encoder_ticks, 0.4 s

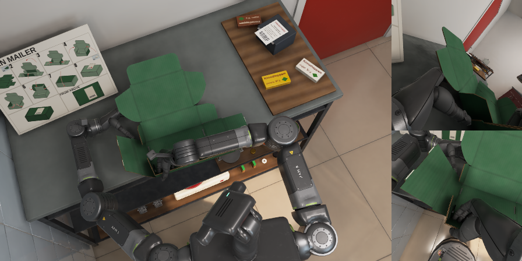R joints 110 -2 -86 94 84 -73 102, 387 211 909, -42 35 -84, 91 14 -39, 20, tips 15 29 125, 21 63 125, 4 64 126, -12 65 122, -27 66 109. L joints 75 42 -47 40 139 -88 -11, 604 280 906, -42 -87 -26, -89 45 -7, 96, tips 15 13 123, 21 -106 124, 4 -106 125, -12 -107 122, -28 -103 103. Torso joints 169. Base. Camera -51 112 2191, 41 -3 -91, -17 -98 -4
3295,2023,1068,3116,3000,1219,3208,20,15,29,125,21,63,125,4,64,126,-12,65,122,-27,66,109,2902,2525,1518,2506,3628,1050,1926,96,15,13,123,21,-106,124,4,-106,125,-12,-107,122,-28,-103,103,169,0,0,2048

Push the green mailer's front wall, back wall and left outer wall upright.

3296,2010,1064,3019,3123,1214,3125,15,15,32,124,21,63,125,4,63,125,-12,62,121,-27,66,109,2848,2595,1528,2653,3655,1069,1965,96,16,13,122,21,-106,124,4,-107,125,-12,-106,122,-28,-104,103,169,0,0,2048
